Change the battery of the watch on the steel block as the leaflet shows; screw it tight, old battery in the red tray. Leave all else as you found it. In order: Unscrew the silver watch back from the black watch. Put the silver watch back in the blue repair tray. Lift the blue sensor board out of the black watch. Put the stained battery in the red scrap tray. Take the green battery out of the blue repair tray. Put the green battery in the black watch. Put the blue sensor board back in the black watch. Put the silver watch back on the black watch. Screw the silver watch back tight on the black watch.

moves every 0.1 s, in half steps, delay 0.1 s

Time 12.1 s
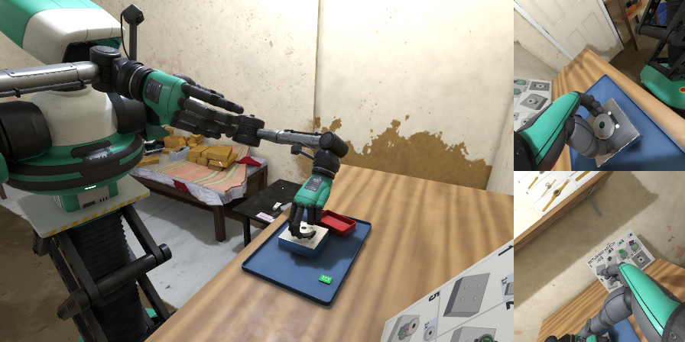C523 R489524386588535533532507406096t515488623i521606624m504606625r487607622l472604602e387514327 L529612420499600501570500571057t516490625i524418626m506418626r490459559l478460553e494569498

L498498502502532500500t499494500i500504500
Lt499494500i500505500m500506500
L500500502500500500500t500495500i500506500m500506500
Li500506500m500506500
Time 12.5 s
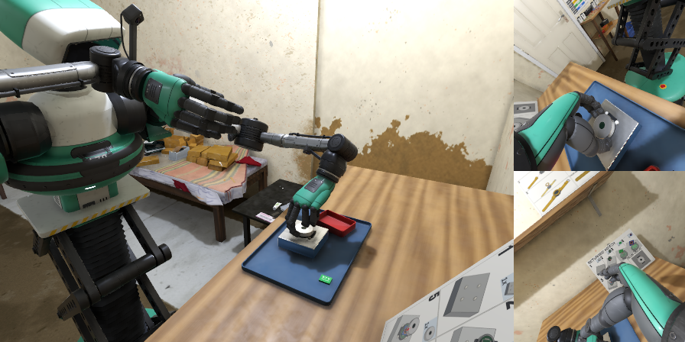C523 R489524386588535533533507406096t515488623i521606624m504606625r487607622l472604602e387514327 L529612420499600501583500556045t515484625i524424626m506424626r490460566l479461559e496570490

L500500498500498500500t500501500i500506500m500501500
L500500500500494500500t500495499i499502499m500502499r500500499
L500500500500478500500t501490498i499504499m500505498r500500497l500499498
L502500500500458500500t501485498i499505499m500507498l501500497
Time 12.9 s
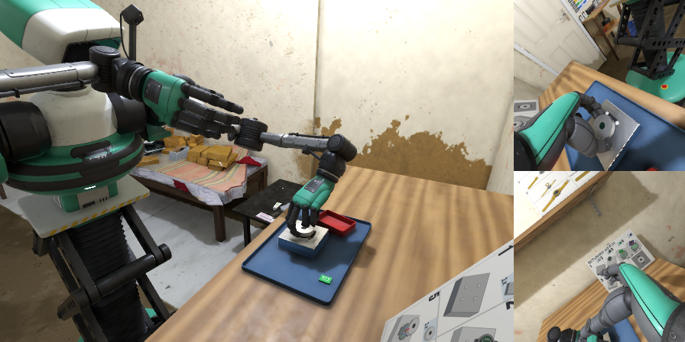C523 R489524386588535533533507406096t515488623i521606624m504606625r487607622l472604602e387514327 L529612420498600501579500561044t515484624i524426626m506425626r490460565l479461559e496570492

L502500500502432498500i499506499r500500497l501500497
L500498502502412498500t501486498i499507499m500507498r500500497l501500497e474470587
L500498502500400500500r500500497
L502498502498398500500r500500497l500500498
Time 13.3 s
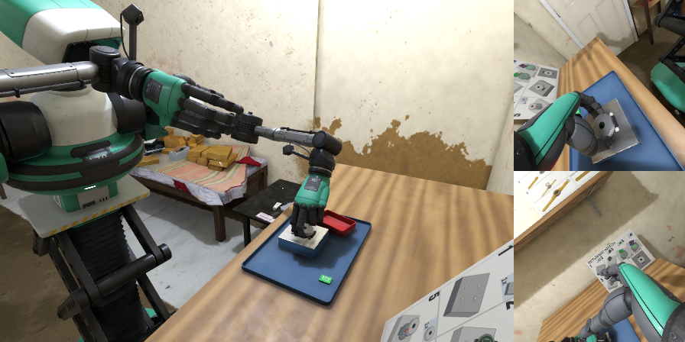C523 R489524386588535533533507406096t515488623i521606624m504606625r487607622l472604602e387514327 L529612420499600503542498591042t515483624i524425626m506425625r490460562l479461555e492568502

R500500500 L502500500500402500500r500500497l500500498
L500500500500406498500
L500500500500408498500r500499498l500499498
L498500502500412500500
